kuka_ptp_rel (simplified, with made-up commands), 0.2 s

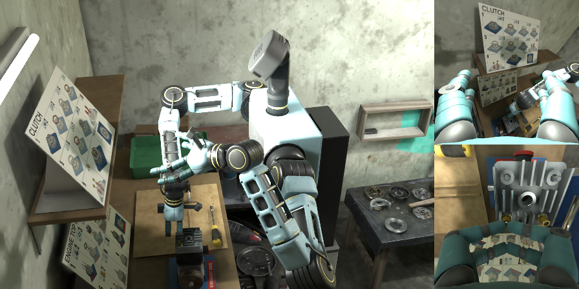R joints 93 9 -115 98 84 -66 6, 401 20 206, 9 -1 -100, 8 100 -1, 0, tips 19 -8 108, 19 8 108, -19 5 107, -19 -5 107. L joints 11 70 41 143 -80 68 -58, 385 204 639, 74 -59 -32, -54 -81 24, 112, tips 19 66 131, 19 -66 131, -19 -66 131, -19 66 131. Torso joints 865. Base. Camera 399 1167 1305, -11 -83 -55, -99 16 -3

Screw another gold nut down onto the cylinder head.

R: PTP_REL {A1 -0.34, A2 -0.17, A3 0.08, A4 -0.32, A5 1.15, A6 -2.02, A7 24.57}
R: GRIP(0.0)
R: SET_thumb({thumb_x 0.0, thumb_y 1.1, thumb_z 0.0})
R: SET_index({index_x 0.0, index_y -2.0, index_z -1.0})
R: SET_middle({middle_x 0.0, middle_y -1.1, middle_z -1.1})
R: SET_ring({ring_x 0.0, ring_y 1.1, ring_z -1.0})
L: PTP_REL {A1 -0.24, A2 -0.46, A3 0.08, A4 0.11, A5 -0.20, A6 0.18, A7 -0.22}
SET_torso({t1 1.2})
